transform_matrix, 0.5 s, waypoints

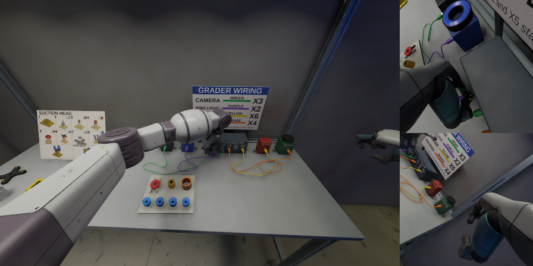R 632 -690 1101, 42 -11 -90, 82 48 32, 17, tips 24 32 133, 25 84 135, 9 55 93. L 787 -74 919, 0 -45 -89, 11 -89 45, 0, tips 24 -41 133, 27 -69 135, 9 -56 79. Base. Camera 185 3 1494, 82 3 -57, 4 -100 0
right matrix: -0.395 0.817 0.421 0.632 0.871 0.478 -0.110 -0.690 -0.291 0.323 -0.901 1.101; gripper: 0.017; thumb: 0.024 0.032 0.133; index: 0.025 0.084 0.135; middle: 0.009 0.055 0.093
left matrix: 0.994 0.112 -0.004 0.787 0.098 -0.886 -0.452 -0.074 -0.054 0.449 -0.892 0.919; gripper: 0.000; thumb: 0.024 -0.041 0.133; index: 0.027 -0.069 0.135; middle: 0.009 -0.056 0.079
base: 0.000 0.000 0.000

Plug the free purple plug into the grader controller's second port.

right index: 0.026 0.084 0.135
left matrix: 0.990 0.136 0.029 0.798 0.134 -0.882 -0.452 -0.074 -0.036 0.451 -0.892 0.920; thumb: 0.025 -0.053 0.127; index: 0.029 -0.057 0.128
